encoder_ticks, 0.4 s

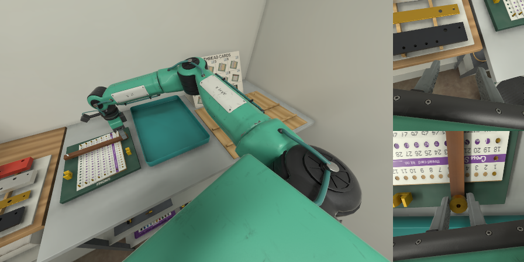R joints 96 14 -108 70 -79 76 -34, 691 -44 854, 0 0 -100, 100 -3 0, 27. L joints 64 101 -70 126 -82 45 -13, 467 434 933, 50 -35 -79, -57 -82 0, 60. Torso joints 554. Base. Head -39 46. Camera 116 -48 1345, 53 -44 -72, -63 -77 0
3140,2206,817,2849,1153,2913,1663,27,2771,3201,1256,3483,1121,2561,1904,60,554,0,0,2048,1601,2576

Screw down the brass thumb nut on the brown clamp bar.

3165,2196,772,2849,1189,2888,2256,15,2772,3200,1257,3482,1122,2564,1903,60,552,0,0,2048,1601,2576
